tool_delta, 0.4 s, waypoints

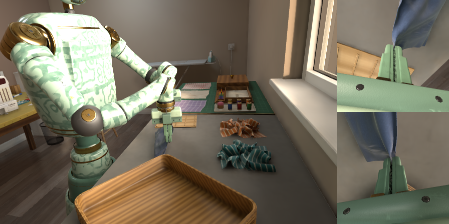R -30 373 768, -1 100 -1, 100 1 3, 2. L -20 356 980, -1 100 1, -100 -1 -3, 2. Base. Camera 454, -3 33 95, 100 8 0

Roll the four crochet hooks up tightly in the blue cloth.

R501513524500500500498 L498482534501500500498 B500500500
